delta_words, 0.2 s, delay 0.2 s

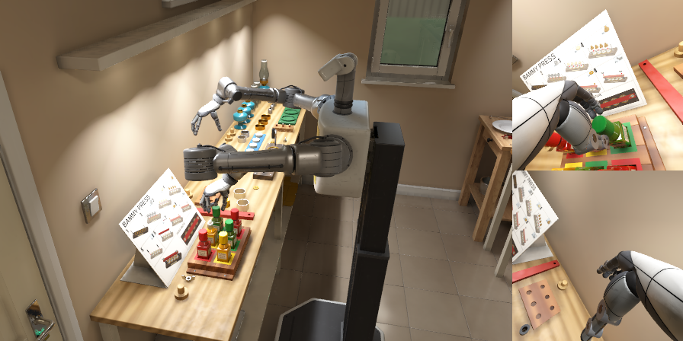R -236 752 1795, 0 100 0, -96 0 -28, 104, tips 9 -10 133, 25 112 135, 6 113 135, -11 113 131. L -168 919 1373, 1 100 1, 99 -1 10, 40, tips 14 -22 134, 25 -78 135, 7 -79 135, -11 -43 71. Base. Camera 1915, 0 48 88, 100 0 0

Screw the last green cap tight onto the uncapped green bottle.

R near 1r500500500 L down 1 near 1 tipnear 1 ccw 50 close 1t500500500m500499500r500500499 B500500500
